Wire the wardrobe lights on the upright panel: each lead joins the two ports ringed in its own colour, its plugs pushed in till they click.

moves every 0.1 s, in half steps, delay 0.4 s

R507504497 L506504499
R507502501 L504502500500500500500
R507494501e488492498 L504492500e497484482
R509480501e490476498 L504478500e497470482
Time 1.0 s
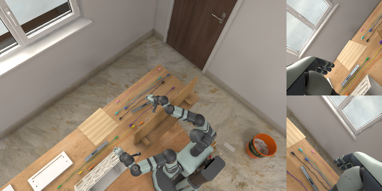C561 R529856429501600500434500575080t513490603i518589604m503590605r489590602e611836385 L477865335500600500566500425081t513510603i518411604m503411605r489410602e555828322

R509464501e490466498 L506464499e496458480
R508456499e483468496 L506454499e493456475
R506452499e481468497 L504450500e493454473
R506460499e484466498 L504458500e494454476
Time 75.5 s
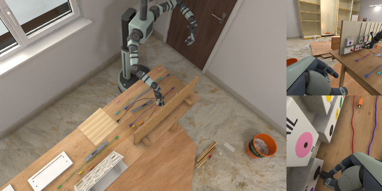C561 R570956475579560488441570460002t514530604i513550605m506538553r491536547e499884529 L637914638434561457446500584014t513480605i513442606m505464563r492466555e610860729

R504498494t502512496i502487495
R508498492t502514495i502484494
R509498492t503516494i503482493
Rt505519493i504481492
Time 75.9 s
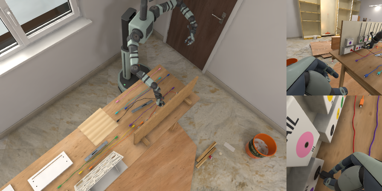C561 R571956474579560490442570459001t513530604i513550606m506538553r491536547e499885529 L637914638434561457446500584014t513480605i513442606m505464563r492466555e610860729

Rt506521491i504479490
Rt506521491i504478490
hold
R508496499t507525488i505474487
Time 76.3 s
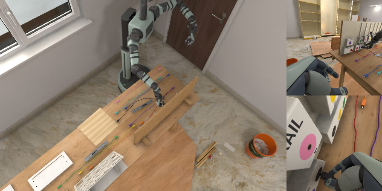C561 R571957473579560490441570459001t511531604i513550605m506538553r491536547e501885529 L637914639434561457446500584014t513480605i513442606m505464563r492466555e610860729

R510496498t508528486i506471484
R514494496t508529485i506470483
R517494495
R521494493
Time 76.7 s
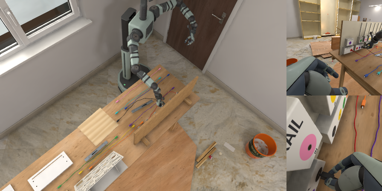C561 R571957473579560490441570459000t511531604i514550605m506538553r491536547e501885529 L637914638434561457446500584014t513480605i513442606m505464563r492466555e610860729

R523492492
R523492492
hold
R518492497t505528485m500500499
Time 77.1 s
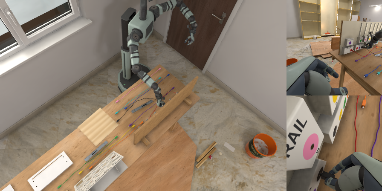C561 R572956473579561490441570459000t511532604i513550605m506538553r491536547e503885529 L636914639434561457446501584014t513480605i513442606m505464563r492466555e610860729

hold
hold
hold
R509496501t506521491i505475489
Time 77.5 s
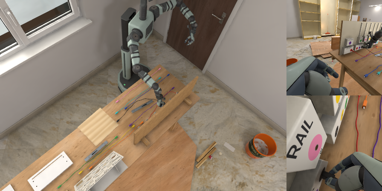C561 R573956473579561490441570459000t511533603i513551605m506538553r491536547e505884529 L636914638434561457446501584014t513480605i513442606m505464563r492466555e610860729

R503498501t502507498i501491498
R499498503t500499500i500500499
R497498503i500501500
R492490506t500499500
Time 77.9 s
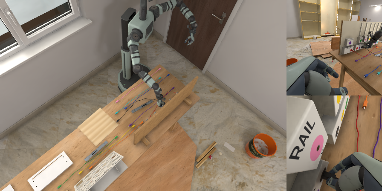C561 R573956472579561490441570459000t509533603i513552606m506538552r491536547e505884529 L636914638434561457446500584014t513480605i513442606m505464563r492466555e610860729

R486476508497498499500i500500499
R482462519493488499500t500497500i500501500
R486454532488476497500t501492500i500503499m500499502r500499502
R494460542481462497500t502490501i500504499m500499506r500499504
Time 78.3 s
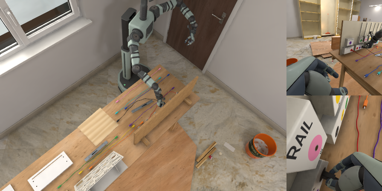C561 R572956473579560490442570459002t509532603i513555606m506538552r491536547e502884529 L637914638434561457446500584014t513480605i513442606m505464563r492466555e610860729

R503470549475454498500i500503500m500498506r500499504e446492501
R514480553474450496500t502495501i500501500m500499506r500499505
R518486553473450494500i500499500m499500505r500499504
R523490553473450494500t501498500r500499504
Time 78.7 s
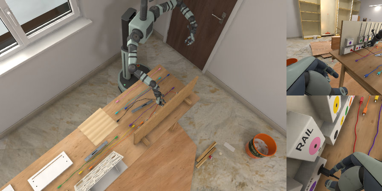C561 R570947479581558500453566441011t510524604i512559605m506537556r491535549e490880527 L636914639434561457446500584014t513480605i513442606m505464563r492466555e610860729

R525494553472450497500t501499500
R527498554472450497500
R528500555473450494500
R530504555473450494500
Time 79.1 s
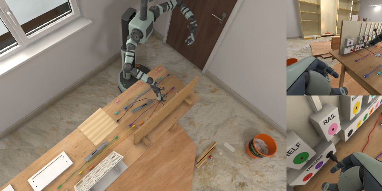C561 R574945489581557516477555419014t512521604i512559605m505536561r491534554e482879528 L637914638434561457446500584014t513480605i513442606m505464563r492466555e610860729

R532506554474450496500
R534510553474450496500
R533512551473450494500
R530516550472450495500e525526502
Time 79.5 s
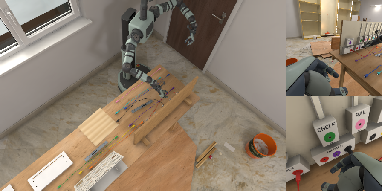C561 R580945501573559533511538408015t512520604i513559605m505536562r491534555e480879529 L637914638434561457446500584014t513480605i513442606m505464563r492466555e610860729

R530520550472450497500
R529526546472450497500
R527528543473452494500
R519532533477458497500
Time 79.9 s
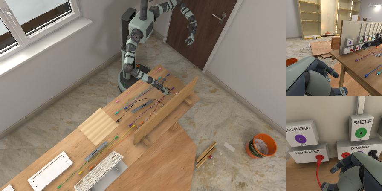C561 R587948512561565546545520413015t512520604i513559605m505536562r491534555e484882529 L637914638434561457446500584014t513480605i513442606m505464563r492466555e610860729

R512530523481468497500
R505518511490482498500
hold
R498498501
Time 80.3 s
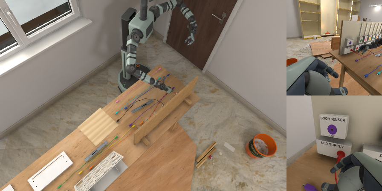C561 R592955521546572552572504431015t512520604i513559605m505536562r491534555e491887529 L637914638434561457446500584014t513480605i513442606m505464563r492466555e610860729

R498498501500500500500
hold
R500502504t500502500i500499500
R509516520500508500500i500498500
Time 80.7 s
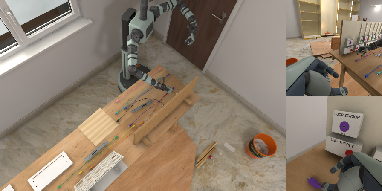C561 R593957522542574552578500437015t512520604i513559605m505536562r491534555e493888530 L637914638434561457446500584014t513480605i513442606m505464563r492466555e610860729

R515532535500516500500t501508498i501492498m500500499r500500499
R516540537500516500500t500501500i500498500m500500501r500500501
R511538526500514500500t500504499i500496499m500501500r500500499
R508530514500510500500t499497501i499502501m500500501r500500501
R502520506t500501501i500498501
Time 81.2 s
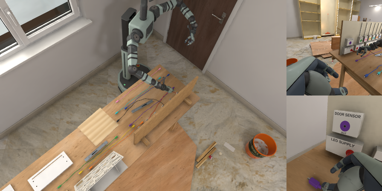C561 R594960525544574551575500434013t513522604i513558605m505536562r491534555e494890531 L637914638434561457446500584014t513480605i513442606m505464563r492466555e610860729

R501508502t500502501i500498501m500500501
Rt500504500i500495500
Rt499505500i500494500
Rt499506500i500494500
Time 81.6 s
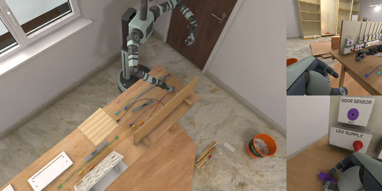C561 R597967529548574546569500428009t513524604i513555605m505536562r491534555e497895532 L637914638434561457446500584014t513480605i513442606m505464563r492466555e610860729

Ri501494500
Rt499504499i501495499
Rt500512496i502488496m500500498r500500498
Rt500518494i503481493m500500497e511492495
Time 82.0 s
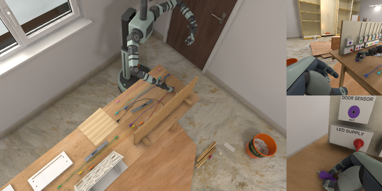C561 R597967529548574546569500428004t514527605i513551606m505536562r491534556e497895533 L637914638434561457446500584014t513480605i513442606m505464563r492466555e610860729

Rt501521493i504480492r500500497e517484493
Rm500500497e518480492
Rm500500497r500500498e519480494
Rt501520492r500500498e522484495
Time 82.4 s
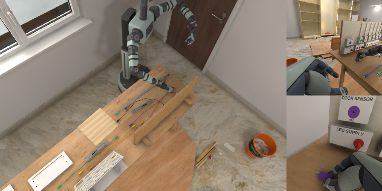C561 R597967529548574546569500428002t514528605i513549606m505537562r491534555e497894532 L637914638434561457446500584014t513480605i513442606m505464563r492466555e610860729

hold
Ri504480492m500500497r500500498
hold
Rr500500498
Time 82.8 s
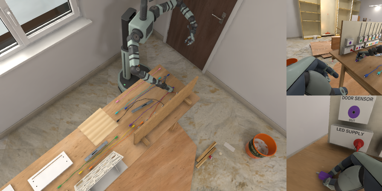C561 R597967529548574546569500428001t514529605i513548606m505537558r491534552e500890531 L637914638434561457446500584014t513480605i513442606m505464563r492466555e610860729

Rm500500498r500501498
hold
R498492501
R498480501m500501499r500501498
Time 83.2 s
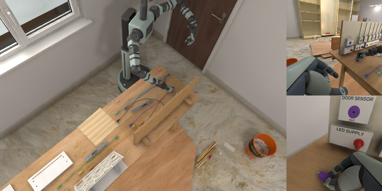C561 R597967529548574546569500428001t514529605i513548606m505537555r492534550e501889530 L637914638434561457446500584014t513480605i513442606m505464563r492466555e610860729

R498456501502506499500t500518494i503482493m500501499
R498436501508514499500t500513496i502487495
R498420501515526500500t500511497i501489496
R496416502520538502500
R498420501524544501500r500500501
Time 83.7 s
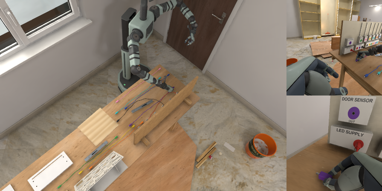C561 R597965529548574546569500428001t513529605i513548606m505537553r491535548e499887529 L637914638434561457446500584014t513480605i513442606m505464563r492466555e610860729

R500434500527546502500
R501450497527546502500
R501458497527548502500
R501466497527548502500
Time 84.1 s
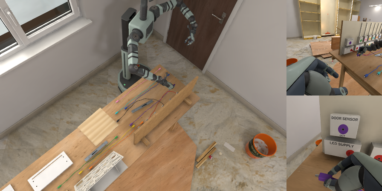C561 R597949529558569543552510415002t511529605i513548606m505538553r491536547e493879527 L637914638434561457446500584014t513480605i513442606m505464563r492466555e610860729

R503472497526546500500
R505480496526546500500
R505484496527548502500
R507488495527548502500t502512496i502488496
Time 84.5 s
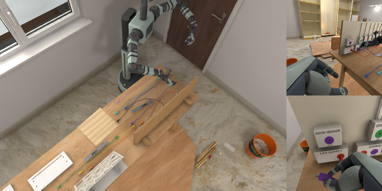C561 R598938528570563533520527406002t511528605i513548606m505538553r491536548e495876527 L637914638434561457446500584014t513480605i513442606m505464563r492466555e610860729

R508492492527548502500i502489496
R508494492527548502500e560506513
R509496492527548502500t502511497e558508512
R512500488527548502500
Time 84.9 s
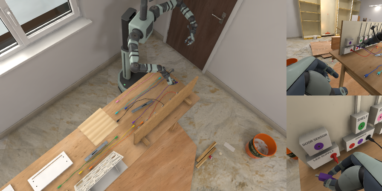C561 R599934526579558519489545411002t511528605i513548606m505538553r491536548e503874527 L637914638434561457446500584014t513480605i513442606m505464563r492466555e610860729

R515502485527548502500i501488496
R521504482527546502500
R524504479525544502500e564482523
R523504477518534501500e554474520
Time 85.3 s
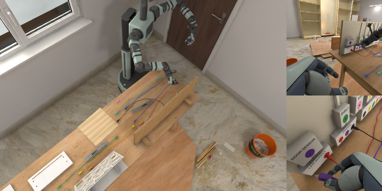C561 R602933524582557502461560430002t511529605i514549606m505538553r491536548e514875529 L637914638434561457446500584014t513480605i513442606m505464563r492466555e610860729

R518500477e534480514
R511500485
hold
hold
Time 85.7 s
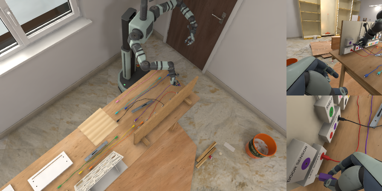C561 R607935519580559486441569458002t511529605i513549606m505538553r491536548e526872533 L637914638434561457446500584014t513480605i513442606m505464563r492466555e610860729

hold
hold
hold
hold
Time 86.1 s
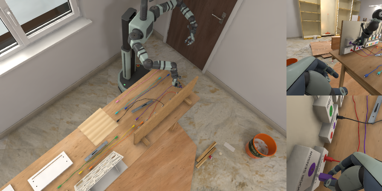C561 R609935516579559484440570461002t511529605i513549606m505538553r491536548e527871534 L637914638434561457446500584014t513480605i513442606m505464563r492466555e610860729

R496500502
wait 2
R497500499500502500500
R498498496503506503500
R499498492505512507500
R500498489507514506500
R502498490505514507500
R501496491504510505500e526488515
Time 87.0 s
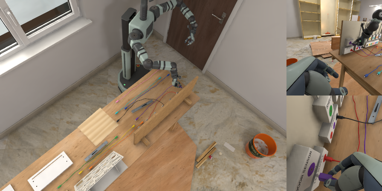C561 R609935516579559483439570462002t511529605i513549606m505538553r491536548e528871534 L637914638434561457446500584014t513480605i513442606m505464563r492466555e610860729

R502496495e517486510
R502498495e509490505
R502498495
hold
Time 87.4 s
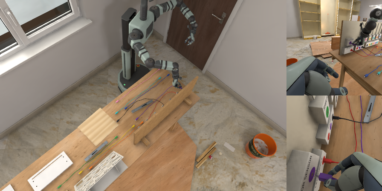C561 R609935514574564479433568471002t511529605i513549606m505538553r491536548e533869537 L637914638434561457446500584014t513480605i513442606m505464563r492466555e610860729

hold
hold
R500500500497504499500t502513496i502486495
R500500500497506499500
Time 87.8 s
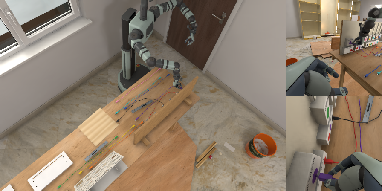C561 R610935513574564479433568472002t511529605i513549606m505538553r491536548e534868538 L637914639434561457446500584014t513480605i513442606m505464563r492466555e610860729

R504500498r500500499
R505498496499502498500t503514495i503485494
R506498493t503517494i503482493
R505498491t504519494i504480492
